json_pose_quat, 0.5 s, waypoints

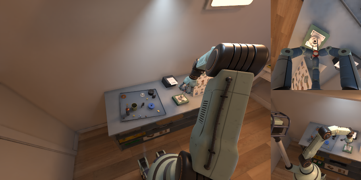R 409 -367 938, -1 0 -100, 100 0 -1, 16, tips 0 -16 132, 14 8 132, -14 8 132. Base. Camera 48 186 1516, 64 -20 -74, -30 -95 0
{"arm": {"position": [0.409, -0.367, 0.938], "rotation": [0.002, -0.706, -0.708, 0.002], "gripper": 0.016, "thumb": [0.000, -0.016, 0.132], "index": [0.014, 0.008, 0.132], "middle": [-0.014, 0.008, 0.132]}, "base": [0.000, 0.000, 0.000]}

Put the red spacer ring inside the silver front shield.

{"arm": {"position": [0.410, -0.371, 0.865], "rotation": [-0.002, -0.707, -0.707, 0.004], "gripper": 0.001, "thumb": [0.000, -0.014, 0.131], "index": [0.012, 0.006, 0.131], "middle": [-0.010, 0.006, 0.130]}}
